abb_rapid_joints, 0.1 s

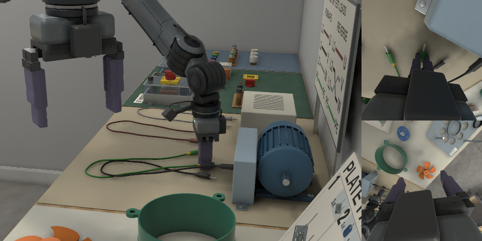R joints -13 -8 13 121 -17 -108 26, 340 -280 301, 0 0 -100, -42 -91 0, 94. L joints -12 6 -14 73 -4 -59 54, 294 204 15, 1 1 -100, 57 -82 0, 11. Torso joints 786. Base. Camera 754 -745 513, -46 82 -35, 87 49 1
T_ROB_R: MoveAbsJ [-12.5,-8.3,13.4,121.4,-16.9,-107.9,26.2], vmax, fine, tool0;
T_ROB_R: g_MoveTo 94.0;
T_ROB_L: MoveAbsJ [-11.5,6.1,-14.1,72.9,-4.4,-59.4,53.7], vmax, fine, tool0;
T_ROB_L: g_MoveTo 10.8;
Set_torso [786.2];
Set_base [0.0,0.0,0.0];

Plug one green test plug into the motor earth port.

T_ROB_L: MoveAbsJ [-13.7,6.4,-13.4,78.7,-4.9,-63.1,53.7], vmax, fine, tool0;
T_ROB_L: g_MoveTo 0.0;
Set_base [-0.1,0.0,0.0];
